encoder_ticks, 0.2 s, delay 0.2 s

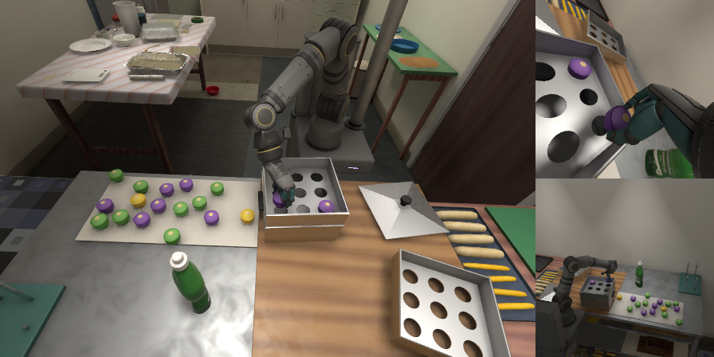R joints 30 17 -11 100 45 59 -94, 455 -185 1046, 0 0 -100, 85 52 0, 28, tips 13 11 104, 12 64 105, 5 37 55. Torso joints 581. Base. Camera 864 -237 1554, -69 2 -73, -2 100 4
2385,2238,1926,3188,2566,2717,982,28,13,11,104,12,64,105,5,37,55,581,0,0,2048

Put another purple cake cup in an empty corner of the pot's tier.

2389,2252,1932,3204,2581,2700,951,13,13,18,104,13,56,104,5,37,55,581,0,0,2048
